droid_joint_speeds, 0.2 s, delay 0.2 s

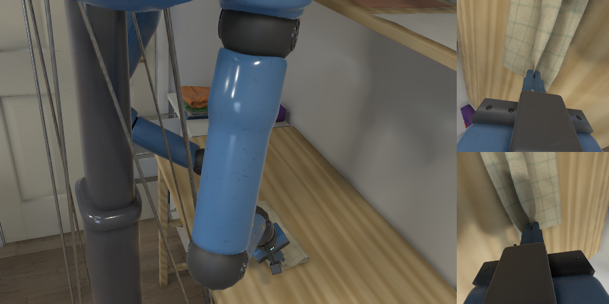R joints -49 -26 96 -25 -44 -27, 300 -65 809, 52 15 -84, 85 -4 52, 3. L joints -25 -34 98 -20 -33 -48, 295 160 809, 56 -6 -83, -83 -7 -55, 3. Torso joints 821. Base. Camera -234 -774 1665, 38 76 -52, 91 -41 7

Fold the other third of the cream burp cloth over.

[-0.16, -0.07, 0.07, -0.14, -0.04, 0.23, 0.83, -0.16, -0.07, 0.07, -0.16, -0.06, 0.30, 0.83, 0.000, 0.000, 0.000, 0.00]
